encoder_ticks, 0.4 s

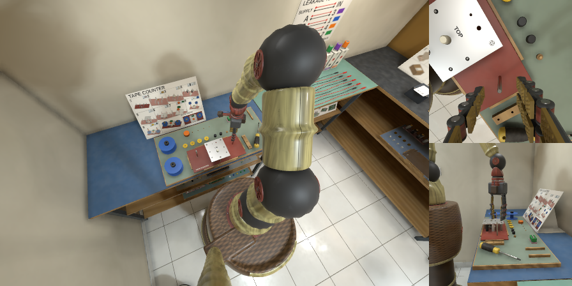R joints 23 1 38 110 -1 31 102, 423 -172 942, -1 -1 -100, 82 -57 0, 48. Torso joints 254. Camera 34 158 1728, 43 -23 -87, -47 -88 0
2313,2063,2483,3295,2034,2400,3212,48,254

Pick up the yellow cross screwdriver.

2393,2070,2480,3294,2002,2389,2812,48,254
